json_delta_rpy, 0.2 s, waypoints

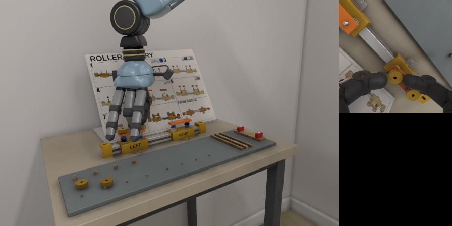R 823 -371 71, 0 0 -100, 6 100 0, 23, tips 0 -24 158, 30 117 163, 0 22 160, -30 119 162. Camera 618 261 272, 18 -95 -26, -98 -17 -5

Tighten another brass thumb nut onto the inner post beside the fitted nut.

{"arm": {"position": {"x": 0.1, "y": -0.1, "z": -0.2}, "rotation": {"roll": 0.0, "pitch": 0.0, "yaw": 22.0}, "thumb": {"thumb_x": 0.0, "thumb_y": -0.2, "thumb_z": 0.2}, "index": {"index_x": 0.0, "index_y": 7.2, "index_z": -5.2}, "middle": {"middle_x": 0.0, "middle_y": -0.3, "middle_z": -0.1}, "ring": {"ring_x": 0.0, "ring_y": 4.7, "ring_z": -4.2}}}
